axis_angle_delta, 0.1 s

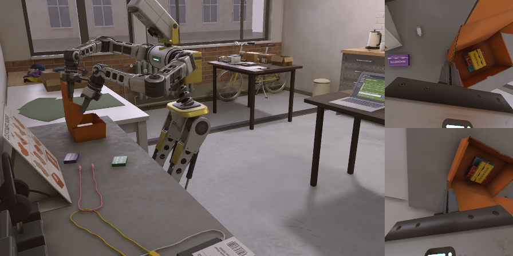R 548 -163 183, 17 10 -98, -55 83 -1, 2. L 533 111 165, 43 -27 -86, -54 -84 -1, 2. Base. Camera 771 1696 563, -43 -85 -31, -89 46 -2

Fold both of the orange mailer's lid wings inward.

right position: -2.1 1.4 -0.6; rotation: 0.07 -0.37 -0.93 18.9; gripper: 0.0
left position: -1.9 -1.8 -1.0; rotation: -0.06 -0.36 0.93 18.8; gripper: 0.0
base: 0.0 0.0 0.0
